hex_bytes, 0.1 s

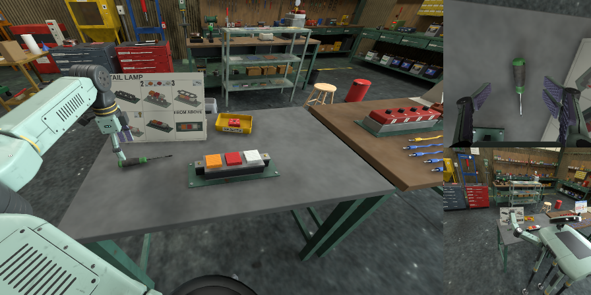R -351 398 472, -2 100 2, -26 -2 97, 95. Base. Head -7 40. Camera 496, 0 64 76, 100 0 0

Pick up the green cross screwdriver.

81380C86E80B7F97C735B800800800800800
